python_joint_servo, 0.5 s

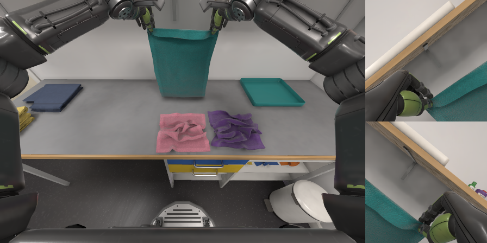R joints 107 29 -82 75 48 -55 52, 711 -125 1222, 59 7 -81, 80 8 59, 1, tips 15 35 124, 22 51 126, 5 51 127, -13 47 122, -27 49 110. L joints 112 29 -91 75 52 -51 56, 711 128 1225, 59 -6 -81, -80 8 -59, 0, tips 15 -43 125, 22 -56 127, 1 -52 127, -13 -47 121, -28 -49 109. Torso joints 378. Base. Head 0 49. Camera 102 0 1344, 66 0 -75, 0 -100 0
right.servo_j([1.863, 0.510, -1.435, 1.312, 0.844, -0.958, 0.903])
right.gripper.move(0.001)
right.move_thumb(0.015, 0.035, 0.124)
right.move_index(0.022, 0.051, 0.126)
right.move_middle(0.005, 0.051, 0.127)
right.move_ring(-0.013, 0.047, 0.122)
right.move_little(-0.027, 0.049, 0.110)
left.servo_j([1.961, 0.513, -1.594, 1.305, 0.912, -0.895, 0.970])
left.gripper.move(0.000)
left.move_thumb(0.015, -0.043, 0.125)
left.move_index(0.022, -0.056, 0.127)
left.move_middle(0.001, -0.052, 0.127)
left.move_ring(-0.013, -0.047, 0.121)
left.move_little(-0.028, -0.049, 0.109)
torso.move(0.378)
base.move(0.000, 0.000, 0.000)
head.move(-0.001, 0.849)

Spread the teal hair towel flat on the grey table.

right.servo_j([1.928, 0.486, -1.432, 1.269, 0.829, -0.958, 0.912])
right.gripper.move(0.000)
right.move_thumb(0.021, 0.079, 0.099)
right.move_index(0.018, 0.023, 0.111)
right.move_middle(0.005, 0.036, 0.118)
left.servo_j([2.004, 0.492, -1.558, 1.258, 0.897, -0.899, 0.950])
left.move_thumb(0.021, -0.088, 0.096)
left.move_index(0.019, -0.026, 0.112)
left.move_middle(0.005, -0.037, 0.118)
left.move_little(-0.027, -0.049, 0.109)
head.move(0.001, 0.849)
